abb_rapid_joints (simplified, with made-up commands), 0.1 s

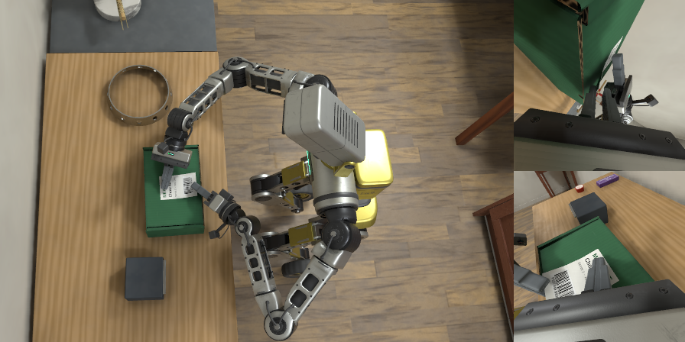R joints 61 32 -55 94 -94 56 -24, 531 -5 114, 27 78 -57, 95 -32 1, 0. L joints 53 49 -73 133 10 -40 -17, 435 10 121, 67 -69 -27, 37 0 93, 12. Torso joints 316. Base. Camera 476 473 1650, -14 -31 -94, -99 9 12
T_ROB_R: MoveAbsJ [60.6,32.0,-55.0,93.6,-94.2,56.4,-24.5], v10, fine, tool0;
T_ROB_R: g_MoveTo 0.0;
T_ROB_L: MoveAbsJ [53.1,48.6,-72.7,132.8,10.2,-39.6,-17.2], v10, fine, tool0;
T_ROB_L: g_MoveTo 12.3;
Set_torso [315.9];
Set_base [0.0,0.0,0.0];

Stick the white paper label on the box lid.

T_ROB_R: MoveAbsJ [60.0,32.9,-55.4,95.7,-95.0,56.4,-22.9], v100, fine, tool0;
T_ROB_R: g_MoveTo 0.2;
T_ROB_L: MoveAbsJ [53.4,55.8,-71.3,137.8,12.6,-37.8,-16.8], v300, fine, tool0;
T_ROB_L: g_MoveTo 25.3;
Set_base [0.0,-0.1,0.0];
